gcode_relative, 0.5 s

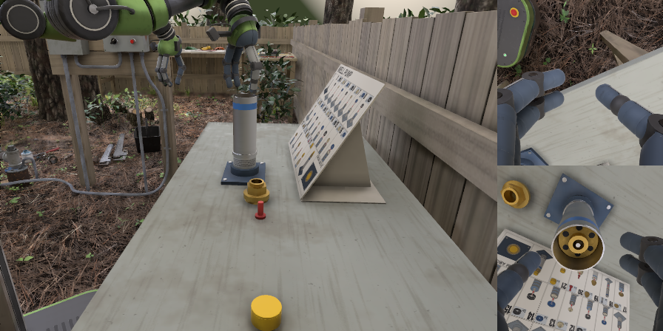R 511 -232 241, 2 1 -100, 6 100 1, 75, tips 0 -47 145, 12 45 147, -12 46 147. L 521 221 192, 0 0 -100, 94 34 0, 29, tips 0 24 145, 12 -23 147, -12 -23 146. Base. Camera 35 -935 365, 54 76 -37, 82 -57 1

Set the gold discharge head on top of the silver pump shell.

T1 G91 G1 X-36.4 Y-21.2 Z-25.0 A0.6 B0.1 C17.4 S87.3
T2 G91 G1 X0.0 Y0.0 Z0.0 A0.0 B0.0 C0.0 S29.2
